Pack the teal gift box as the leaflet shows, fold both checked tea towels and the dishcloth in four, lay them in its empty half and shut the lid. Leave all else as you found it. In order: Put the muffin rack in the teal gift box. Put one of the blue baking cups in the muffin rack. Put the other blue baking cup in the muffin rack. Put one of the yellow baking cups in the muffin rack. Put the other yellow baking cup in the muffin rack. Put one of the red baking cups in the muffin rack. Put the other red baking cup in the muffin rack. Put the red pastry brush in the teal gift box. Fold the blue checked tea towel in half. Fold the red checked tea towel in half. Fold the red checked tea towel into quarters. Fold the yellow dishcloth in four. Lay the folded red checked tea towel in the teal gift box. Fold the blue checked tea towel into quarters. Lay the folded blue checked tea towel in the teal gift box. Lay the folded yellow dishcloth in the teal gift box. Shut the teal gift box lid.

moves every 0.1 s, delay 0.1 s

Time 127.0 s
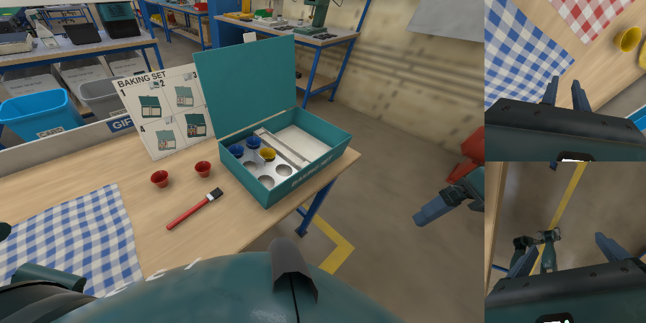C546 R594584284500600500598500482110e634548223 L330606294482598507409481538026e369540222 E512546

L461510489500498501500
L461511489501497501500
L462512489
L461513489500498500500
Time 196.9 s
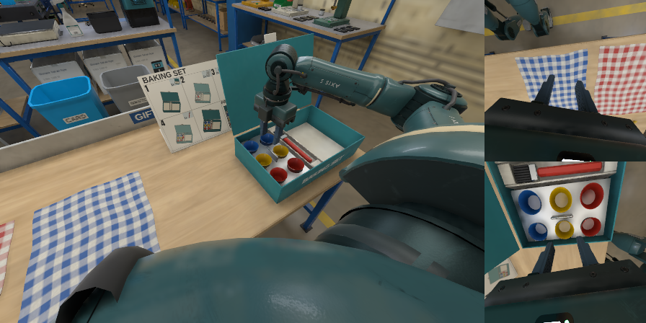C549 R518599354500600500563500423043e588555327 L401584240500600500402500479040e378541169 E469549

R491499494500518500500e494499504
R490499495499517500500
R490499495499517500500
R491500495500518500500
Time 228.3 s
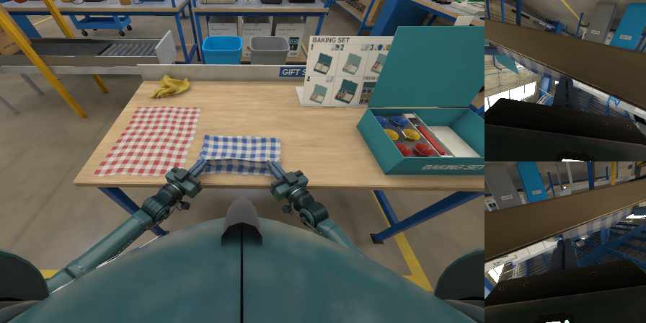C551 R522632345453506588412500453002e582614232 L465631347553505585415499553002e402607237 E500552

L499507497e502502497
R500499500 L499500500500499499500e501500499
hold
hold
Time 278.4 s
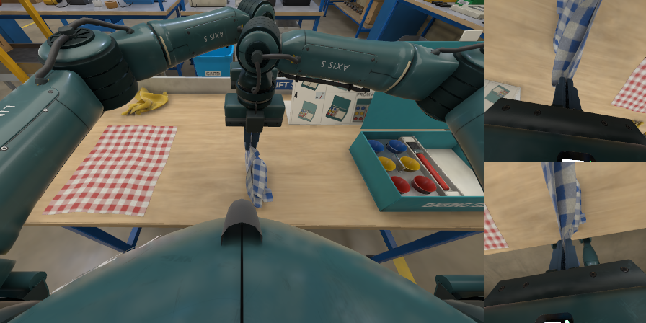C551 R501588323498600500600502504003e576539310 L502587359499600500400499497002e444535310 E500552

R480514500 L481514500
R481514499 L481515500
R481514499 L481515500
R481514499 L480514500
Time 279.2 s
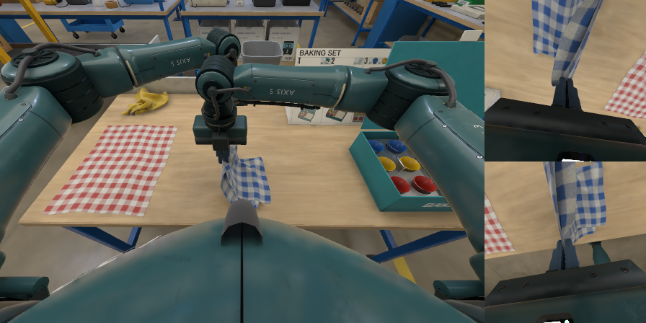C551 R485599322498600500600502504003e561544312 L486599358499600500400499497002e430540310 E500552

R481515499 L481515499e484502497
R481514499 L481514500e484505496
R481514500 L481514500
R481515500 L481515500
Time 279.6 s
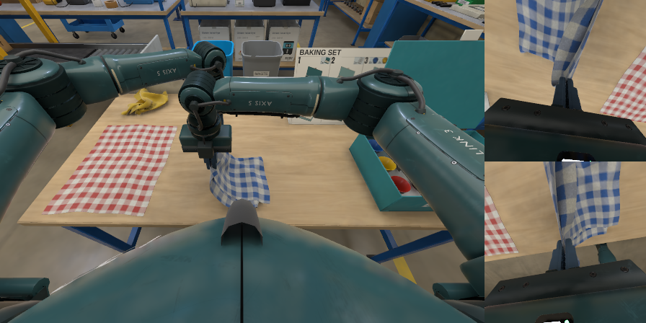C551 R476605322498600500600502504003e553547312 L477605358500600500400500497002e423541308 E500552

R482514499 L482514500
R486511499 L485512500
R490507500 L490508500
R495504500 L495504500
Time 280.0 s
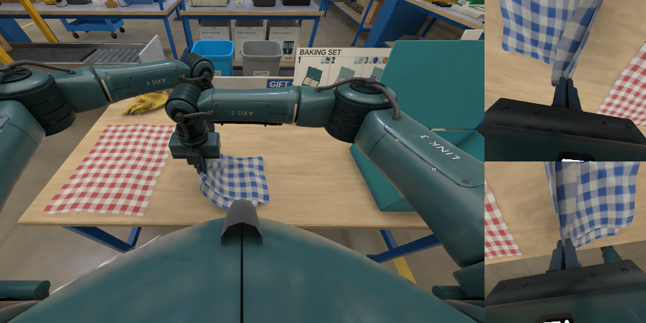C551 R470611322498600500600502504003e545550311 L470611358500600500400500497002e417544307 E500552

L499501500
hold
hold
hold
R504501499 L505502500
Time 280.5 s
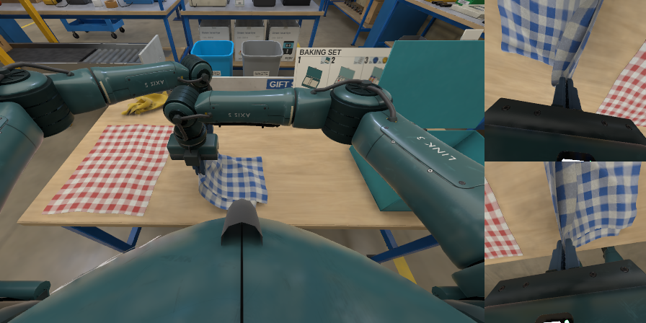C551 R469611322498600500600502504003e544551311 L470611358500600500400499497002e416545306 E500552

R510504499500501500500 L510504500
R515506499 L514507499500499500500
R517508498 L516508499
R518509498 L518509499
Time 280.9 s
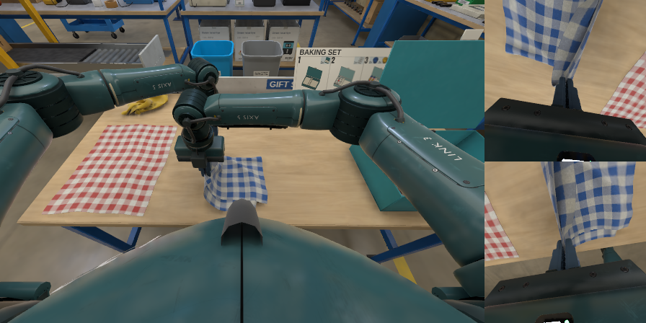C551 R473613321498600500600502503003e548551311 L474613357500600499400500496002e419546307 E500552

R518509499 L518510499
R518510499 L518511500
R517511499 L518511500
R517512498 L517511499
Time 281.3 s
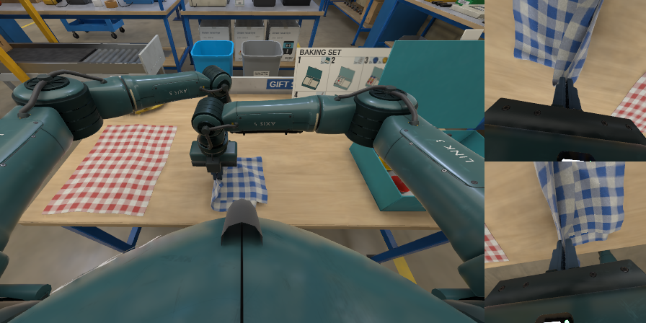C551 R481618321498600500600502503003e556553312 L482618357500600499400500496002e426548309 E500552

R517512499 L516512499
R516512499 L516512500
R516512499 L517512500
R517512499 L517512500
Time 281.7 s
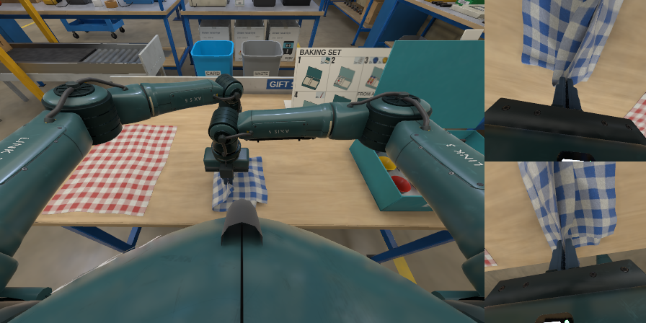C551 R489624320498600500600502503003e564556311 L490623357500600499400500496002e435552310 E500552

R518512499 L517512500
R519512500 L519512500
R520512499 L520512500
R519512500 L519512500
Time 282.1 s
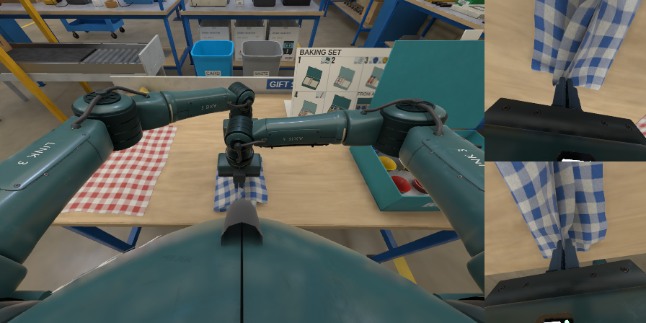C551 R497628320498600500600502503003e570558310 L497628357500600499400500496002e441555309 E500552

R517513500 L517513500
R512514500500500500500 L512514500
R506514500 L506514500
R501512500 L500512500
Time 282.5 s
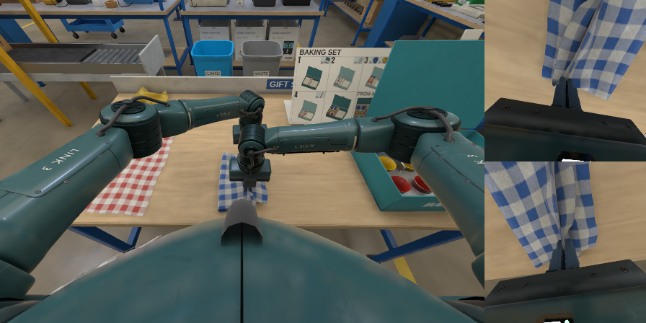C551 R503634320497600500600503503003e576560308 L503634357499600500400499496002e450558308 E500552

R498509500 L497509501
R497505500 L497505501
L499502500
hold
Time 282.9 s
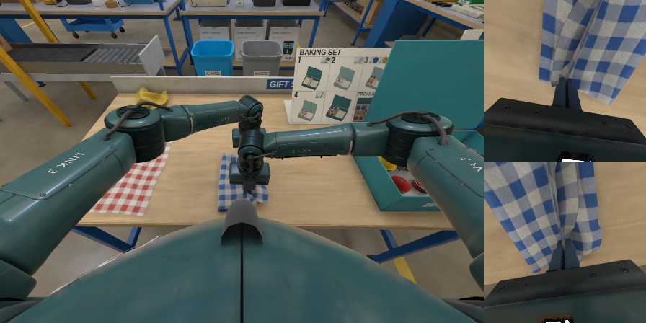C551 R502638320498600500600502503003e575562307 L503637357500600500400500496002e451561308 E500552

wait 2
L500501500
R500501500
hold
R501501499500500500510 L501501500500500500510
R503500499500500500508 L503501500
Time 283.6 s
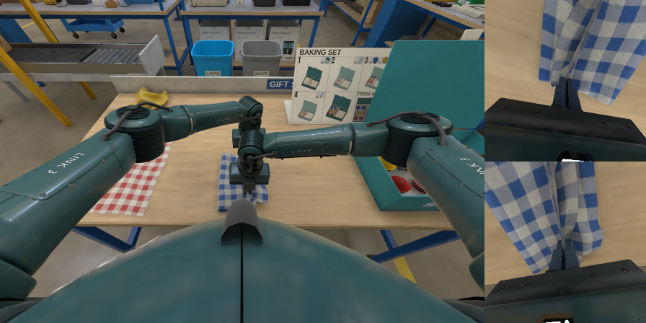C551 R502638320498600500600502503003e575562307 L503637357500600500400500496003e451561308 E500552

R505500500500500500515 L505500500500500500512
R505500501 L505499500
R504500501500500500511 L505500500500500500508
R504500500 L505500500
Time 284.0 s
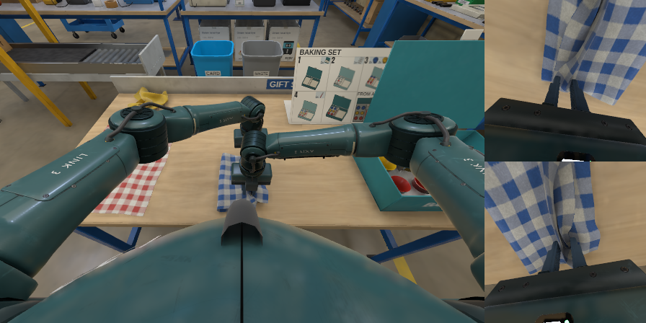C551 R504638320497600500600503503020e576562307 L504637357500600500400500496020e452561307 E500552

R505500500500500500508 L505500500500500500508
R505500500 L504500500
R505500500500500500508 L504500500500500500508
R505500500 L505500500
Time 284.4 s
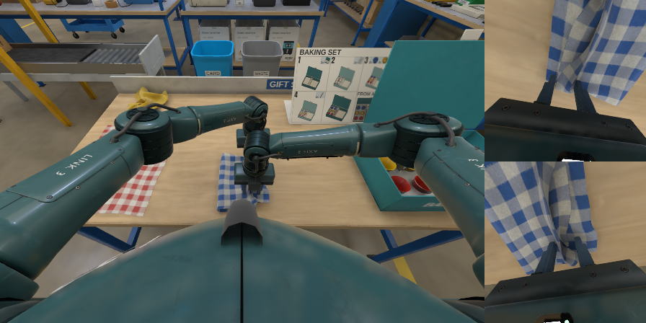C551 R506638320497600500600503503040e579562306 L507637357500600500400500496040e456561307 E500552

R504500500500500500508 L505500500500500500508
R504500500 L504500500
R503500500 L503500501
R502500500
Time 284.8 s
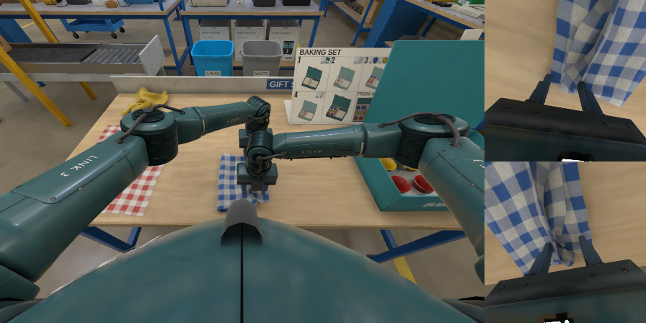C551 R508638320497600500600503503052e580562306 L508637357500600500400500496052e457561306 E500552

hold
hold
hold
R502496501 L502496500
R505493501 L505493500
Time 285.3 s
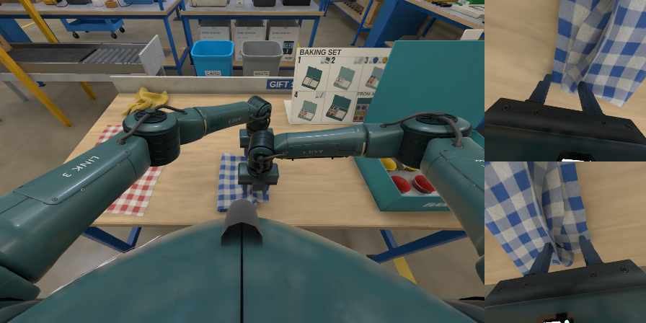C551 R508638320497600500600503503052e580561306 L509637357500600500400500496052e458561306 E500552

R511494500 L512494500
R518497500 L518498500
R522499501 L523500500
R523500501 L522500501
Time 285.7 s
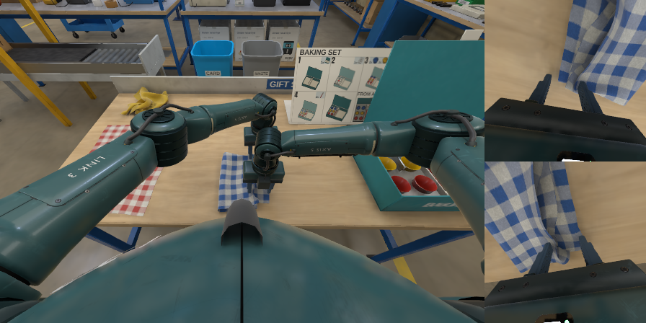C551 R513636321497600500600503503052e585560305 L514635357500600500400500496052e464561305 E500552

R518499500 L515500500
R511498500 L507500499e510502492
R504498500 Le498502499
Le497501500
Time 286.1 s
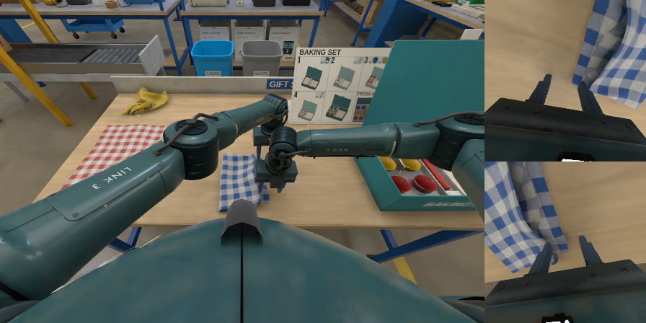C551 R520635321497600500600503503052e591558302 L520635357500600500400500497052e477561299 E500552

R501500500 Le499500499
L500499500e499499499
Le499499499
hold
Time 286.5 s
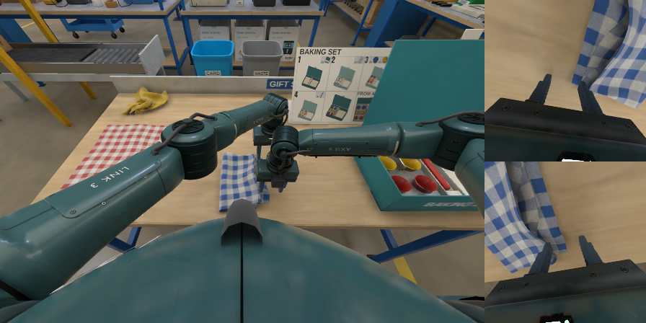C551 R521635321497600500600503503052e592558302 L520635357500600500400500496052e476561299 E500552

hold
hold
hold
R500487500 L499488500
R500474500 L498475499
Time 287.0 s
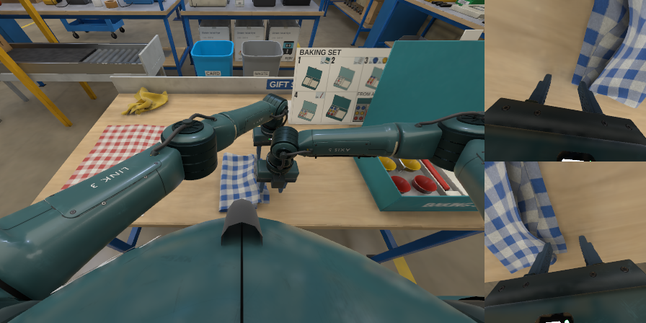C551 R521635321497600500600503503052e592558302 L520635357500600500400500496052e476562299 E500552

R500468500500502500500 L493467498500502500500
R500469500500505500500 L490467495500505500500e465490514
R502475500500511500500 L484472493500510500500
R504483500499515499500 L479478492500514499500
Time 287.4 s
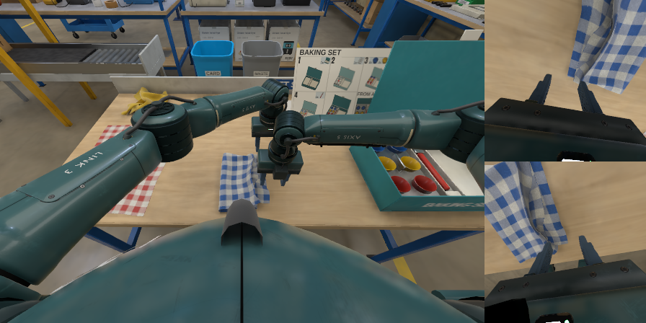C551 R521621321497600500600503497052e594552302 L517621356500600501400500502052e459556307 E500552

R506487500499517499500 L472482490500517500500
R508488501500517499500 L467484488500518500500
R509490501500517500500 L464486486499517500500
R510491501500518500500 L461488484499517500500
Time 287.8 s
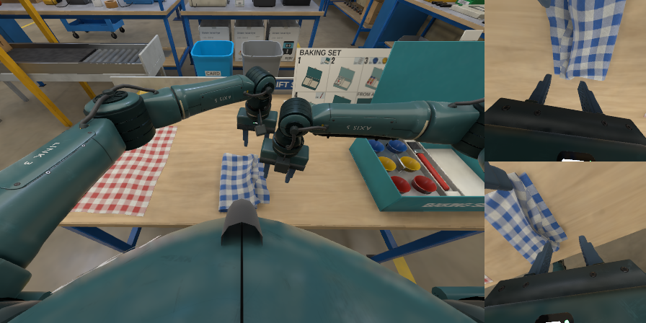C551 R524616321499600501596502472052e597549300 L504614351500600501404500527052e438554310 E500552

R510493501499517499500 L461490484500517500500
R511493501499517499500 L462491485500517500500
R511494501500517500500 L465493485499518500500
R510494501500517500500 L468495485499518500500
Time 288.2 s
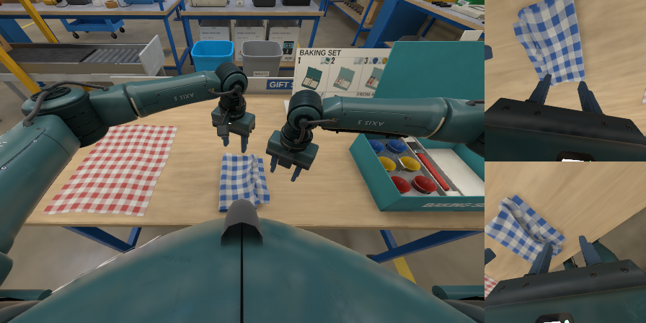C551 R528613322499600500587501450052e600548299 L489610345500600501412499547052e424552308 E500552

R508495501500517499500 L471497486500517500500
R507495501500517499500 L474497487500517500500
R507495501500517500500 L475498487499517501500
R507494501499517500500 L476498487499517501500
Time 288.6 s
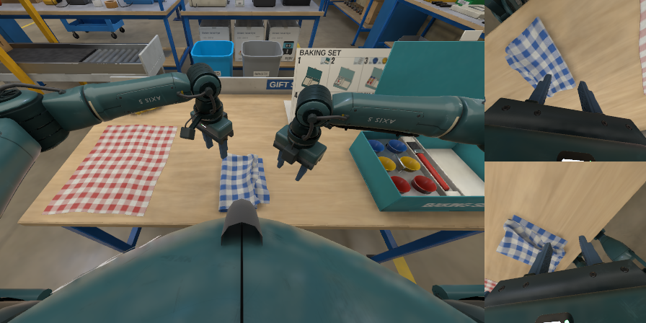C551 R532610322500600501571500430052e602548297 L477608338501600501428500569052e410551303 E500552

R506495501499517500500e505495497 L477498487500517500500
R506495501500518500500 L478498487500517500500
R506496501500517500500 L479498487500517500500
R506496501500517500500 L479498488500516500500
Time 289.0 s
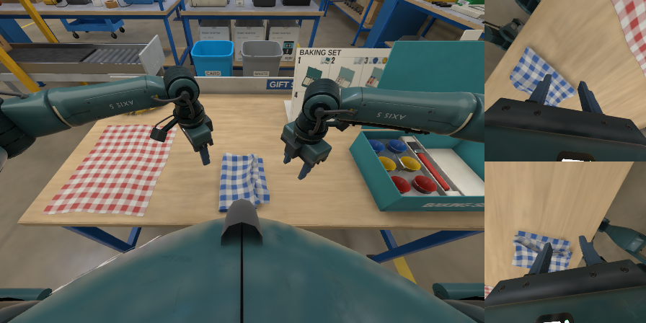C551 R535608323500600500547500412052e605546295 L465607332500600501451499587052e397550296 E500552

R506496501500517500500 L480498488500516500500
R505497501500517500500 L481499487500517500500
R505497501500517500500 L482499487500517500500
R505498501500516500500 L483500488500516500500
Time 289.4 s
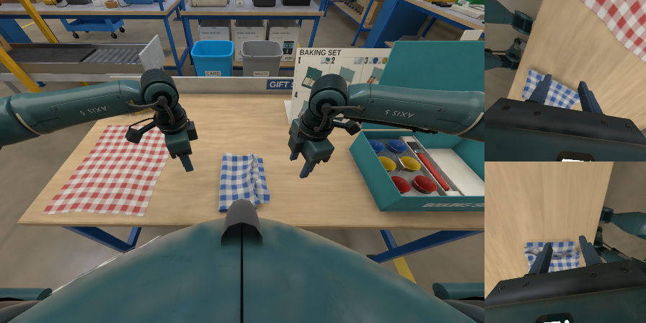C551 R537606323500600500525500403052e606546294 L458606327500600501471499596052e391549291 E500552

R504499501500513500500 L487500490500513501500
R502499501500509500500 L492500493500509501500
R501500501500505500500 L496500497
L499500499499501500500
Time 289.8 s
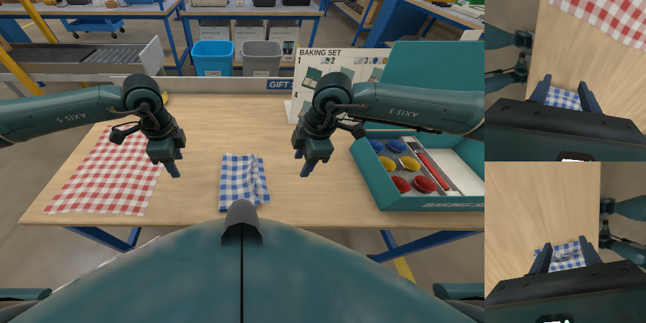C551 R539606324500600500506500400052e607546293 L452606322500600501491499600052e386548286 E500552

hold
hold
hold
B499502500
B499504500
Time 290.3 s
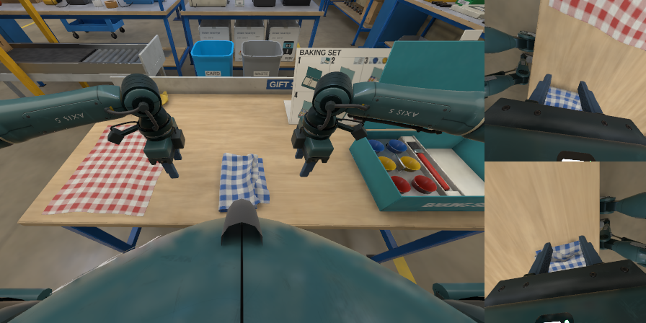C551 R539606324500600500504500400052e607546293 L452606322500600500492500600052e385548286 E500552

B500507500
B500510500
R500500500 B500514500
B500516500
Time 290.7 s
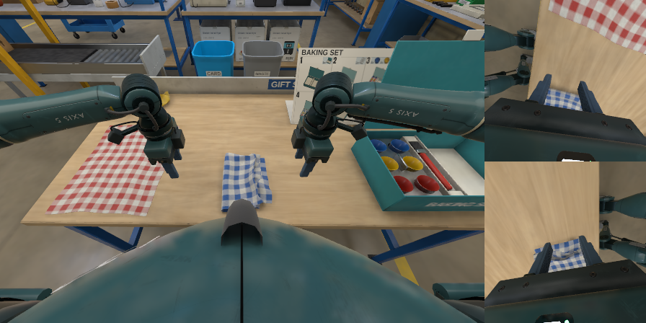C551 R539606324500600500504500400052e606546293 L452606322500600500492500600052e385548286 E500552

B500519500
B499521500
B499524499
B499526499
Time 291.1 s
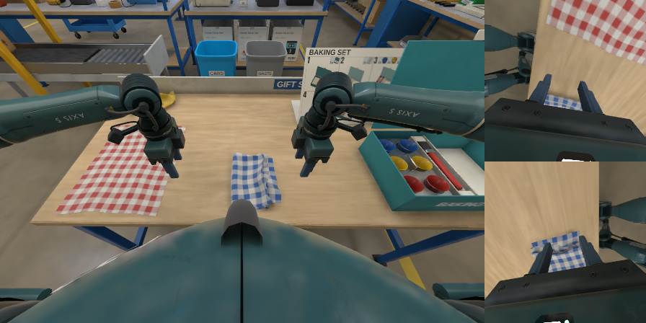C551 R539606324500600500504500400052e607546293 L452606322500600500492500600052e386548286 E500552

B499528500
B499530500
B500532500
B500534500
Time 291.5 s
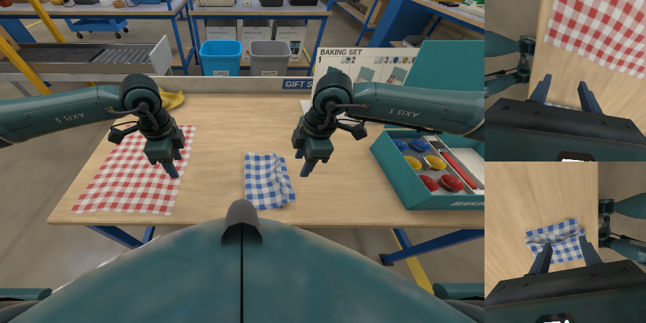C551 R539606324500600500504500400052e607546293 L452606322500600500492500600052e386548286 E500552

B499535500
B499537499
B499538499
B499538500
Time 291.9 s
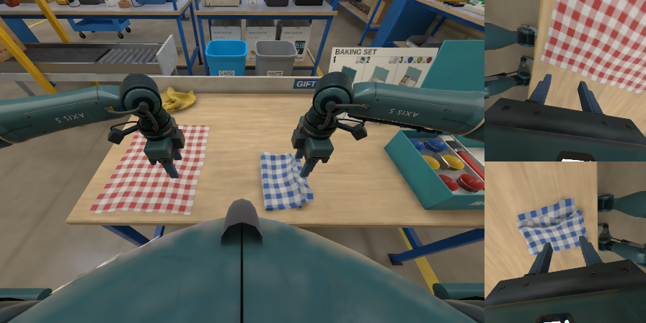C551 R539606324500600500504500400052e607546293 L452606322500600500492500600052e386548286 E500552

B499538500
B499539500
B499540500
B499539500
